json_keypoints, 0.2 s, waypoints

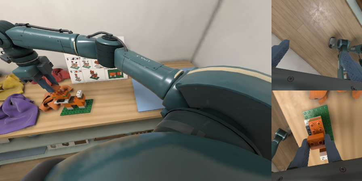R 563 10 176, -1 0 -100, 78 -62 -1, 31. L 336 469 225, 0 0 -100, 0 -100 0, 110. Base. Head -44 46. Camera 87 -56 462, 50 -48 -72, -69 -72 0
{"right": {"points": [564.0, 10.8, 296.5, 543.0, 26.3, 176.6, 582.6, -5.4, 176.3]}, "left": {"points": [335.7, 468.7, 345.4, 335.6, 403.9, 225.3, 335.7, 533.9, 225.5]}, "base": [0.0, 0.0, 0.000], "head": [-0.767, 0.806]}

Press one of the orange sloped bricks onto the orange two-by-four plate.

{"right": {"points": [573.6, 22.3, 280.5, 565.8, 28.0, 160.4, 582.1, 15.9, 160.5]}, "left": {"points": [335.7, 468.9, 345.3, 335.6, 403.9, 225.3, 335.8, 533.9, 225.3]}, "base": [-0.2, -0.2, 0.000], "head": [-0.765, 0.806]}
